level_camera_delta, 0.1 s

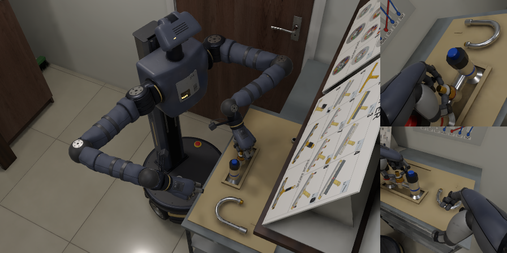R -91 1415 856, 19 86 46, 93 -1 -37, 54, tips 15 12 124, 24 81 125, 7 81 125, -10 40 66, -22 39 59. L 121 1465 1026, 0 100 0, -55 0 83, 11, tips 17 -29 107, 18 -64 107, 6 -45 63, -10 -43 56, -22 -42 51. Base. Camera 1556, -5 77 63, 100 7 0

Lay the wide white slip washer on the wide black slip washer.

R500500500500500500501t500500500i500500500m500500500r500500499l500500500 L499499501500499500489t500499499i500502499m500501500r500500500l501501500
